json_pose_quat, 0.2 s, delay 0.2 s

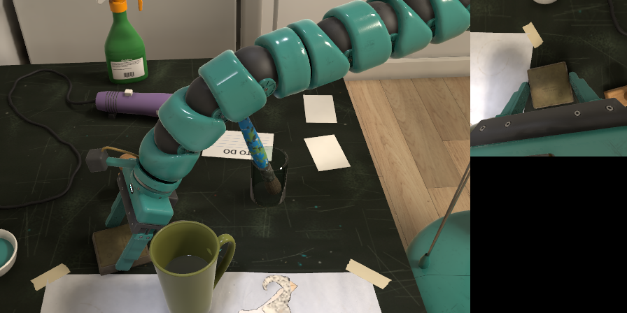R 856 -457 773, 43 -25 -87, -49 -87 1, 75. Camera 1157 37 1457, -55 -48 -68, -66 75 0
{"arm": {"position": [0.856, -0.457, 0.773], "rotation": [0.069, 0.935, -0.246, 0.246], "gripper": 0.075}}

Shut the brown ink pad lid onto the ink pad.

{"arm": {"position": [0.856, -0.457, 0.772], "rotation": [0.068, 0.935, -0.246, 0.247], "gripper": 0.085}}
